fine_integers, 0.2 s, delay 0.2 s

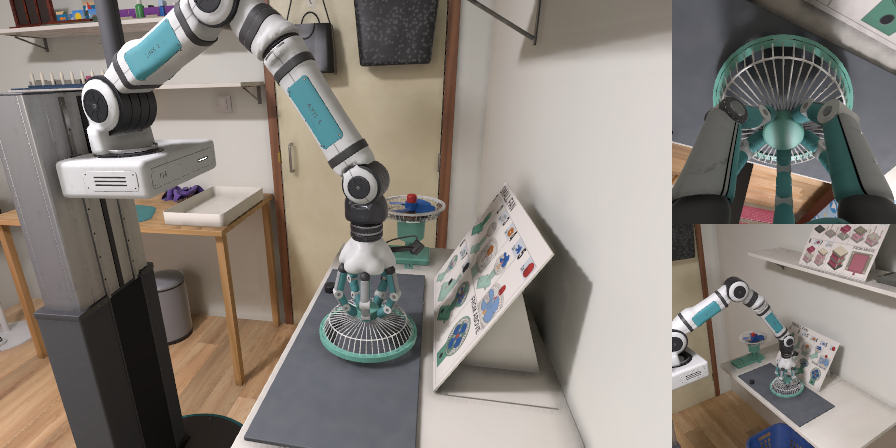R 612 -137 978, 0 0 -100, -58 -82 0, 38, tips 0 -27 146, 25 -8 146, 15 22 146, -16 22 146, -26 -8 146. Base. Camera 683 -852 1405, -17 93 -33, 99 16 -3
61218,-13739,97762,29920,-9506,70,3788,0,-2723,14605,2527,-820,14621,1530,2154,14607,-1616,2185,14583,-2638,-850,14580,0,0,0

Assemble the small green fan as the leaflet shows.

62350,-8089,104008,30358,-7907,-60,2289,0,-1048,13761,251,-69,13347,168,253,13333,-266,340,13359,-479,-168,13406,0,1,0
